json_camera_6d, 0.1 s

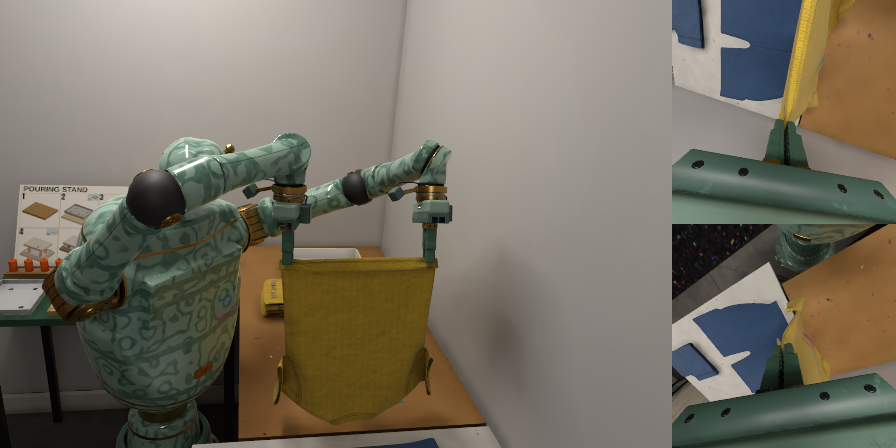R -99 70 1092, -4 98 21, 6 -21 98, 4. L 200 71 1146, -3 100 1, -14 -1 99, 4. Base. Camera 878, 7 -94 -34
{"right": {"position": [-0.099, 0.070, 1.092], "rotation": [-0.997, -0.053, 0.052, 0.062, -0.207, 0.976], "gripper": 0.004}, "left": {"position": [0.200, 0.071, 1.146], "rotation": [-0.989, -0.025, -0.144, -0.144, -0.012, 0.990], "gripper": 0.004}, "base": [0.000, 0.000, 0.000]}

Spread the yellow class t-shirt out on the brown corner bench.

{"right": {"position": [-0.099, 0.068, 1.089], "rotation": [-0.997, -0.053, 0.057, 0.067, -0.202, 0.977], "gripper": 0.001}, "left": {"position": [0.200, 0.069, 1.143], "rotation": [-0.989, -0.023, -0.144, -0.144, -0.003, 0.990], "gripper": 0.001}, "base": [0.000, 0.000, 0.000]}
